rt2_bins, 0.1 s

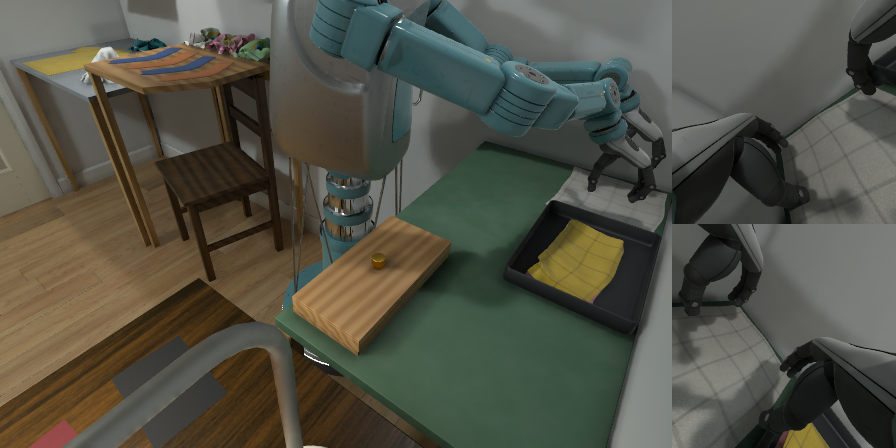R 619 11 77, -1 1 -100, 100 -7 -1, 63, tips 15 8 124, 21 86 125, 4 86 125. L 675 164 76, -1 0 -100, -99 15 1, 63, tips 15 -8 124, 21 -86 125, 4 -86 125. Base. Camera 308 -907 552, -28 75 -60, 94 35 -1

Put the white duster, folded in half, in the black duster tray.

0 128 129 122 128 128 128 86 128 128 128 128 128 128 128 128 128 128 128 122 128 128 128 85 128 128 128 128 128 128 128 128 128 128 128 128
